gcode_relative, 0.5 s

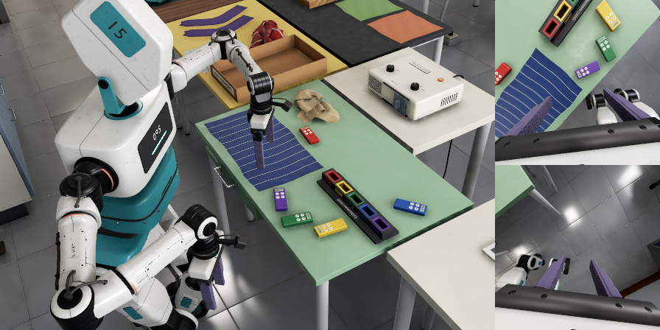R 361 -278 912, 0 0 -100, 0 -100 0, 62. L 361 282 912, 0 0 -100, 0 -100 0, 128. Base. Camera 732 -1001 1999, -25 72 -65, 96 25 -9

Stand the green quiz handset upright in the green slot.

T1 G91 G1 X1.0 Y0.0 Z0.0
T2 G91 G1 X0.4 Y0.0 Z-0.2
M100 (base) 120.6 9.8 9.3
